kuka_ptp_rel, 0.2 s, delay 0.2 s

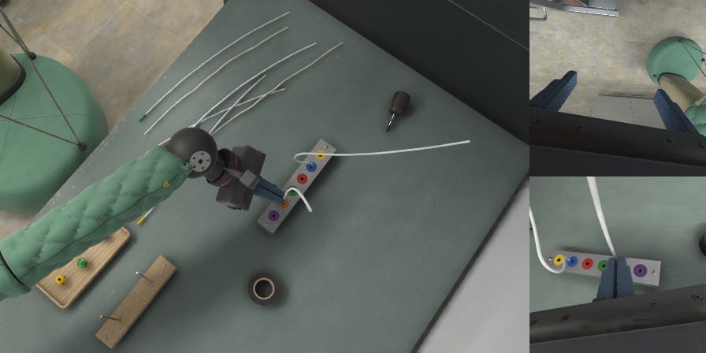R joints 85 7 -89 87 41 -61 65, 881 290 67, 67 37 -64, 46 -88 -3, 2. L joints 118 5 62 133 53 88 35, 153 641 321, 0 0 -100, 0 -100 0, 110. Torso joints 515. Camera 1042 65 1135, -19 21 -96, 71 71 2

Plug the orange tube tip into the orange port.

R: PTP_REL {A1 -0.26, A2 0.02, A3 -0.07, A4 0.05, A5 -0.31, A6 0.06, A7 0.12}
R: GRIP(0.0)
